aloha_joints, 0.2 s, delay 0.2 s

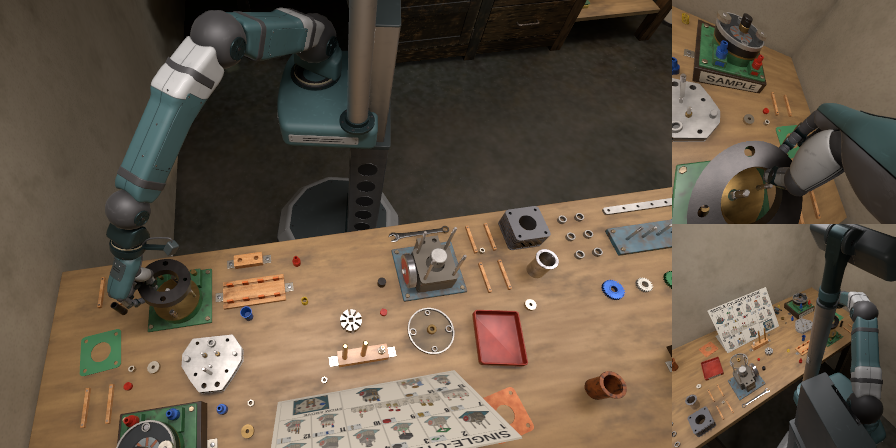R joints -61 53 70 26 2, 389 624 156, -7 -8 -99, 51 85 -10, 12, tips 16 28 124, 16 65 124, 6 45 62. Torso joints 674. Base. Camera -59 905 1014, 4 -49 -87, -100 -6 -1
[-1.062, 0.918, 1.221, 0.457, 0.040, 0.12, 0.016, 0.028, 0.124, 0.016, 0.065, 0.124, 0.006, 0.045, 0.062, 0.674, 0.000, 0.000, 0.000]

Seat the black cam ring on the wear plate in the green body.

[-1.052, 1.097, 0.878, 0.792, 0.056, 0.00, 0.021, 0.070, 0.103, 0.022, 0.029, 0.106, 0.007, 0.045, 0.062, 0.675, 0.000, 0.000, 0.000]
